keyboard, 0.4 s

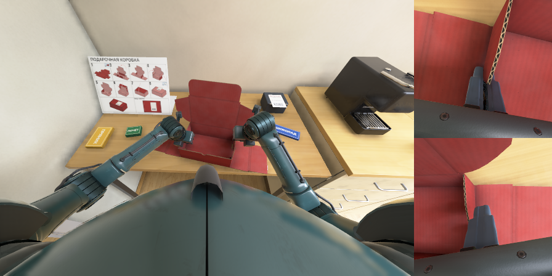R 153 472 364, 1 90 44, 100 1 -4, 0. L -104 554 413, 11 92 38, 97 -1 -24, 3. Base. Head 0 52. Camera 1372, 0 79 62, 100 0 0

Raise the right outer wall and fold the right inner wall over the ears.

R> d88 f39 s40 k8 e9 l1 L> x2
